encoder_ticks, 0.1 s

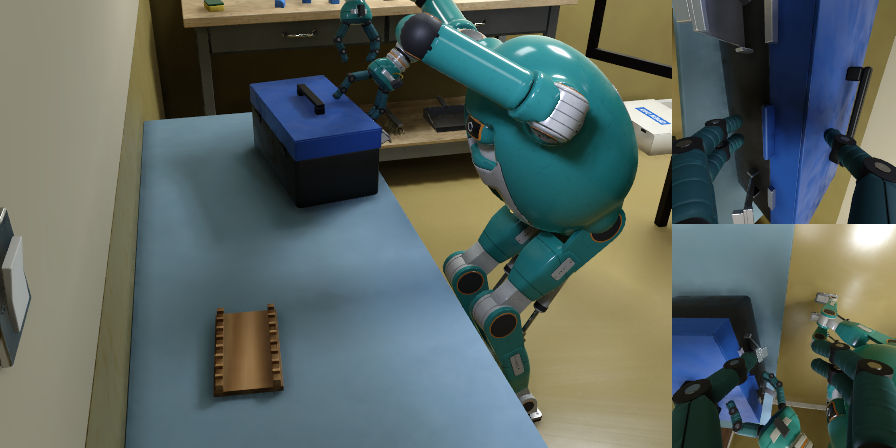R joints 125 122 -69 116 132 -96 -157, 361 -360 213, 4 35 -94, -99 -13 -9, 60, tips 0 -39 145, 12 38 146, -12 38 146. L joints 151 15 -87 104 -106 98 124, 435 -147 152, 75 6 -66, 66 6 75, 89, tips 0 53 146, 12 -53 147, -12 -53 147. Torso joints 336. Base. Camera 879 1451 788, -21 -84 -51, -97 25 0
3467,3431,1266,3362,3555,953,257,60,0,-39,145,12,38,146,-12,38,146,3771,2221,1061,3226,846,3159,3459,89,0,53,146,12,-53,147,-12,-53,147,336,0,0,2048

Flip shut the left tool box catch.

3467,3431,1266,3362,3555,953,257,60,0,-39,145,12,38,146,-12,38,146,3772,2226,1066,3240,854,3166,3469,124,0,72,146,12,-71,147,-12,-72,147,336,0,0,2048
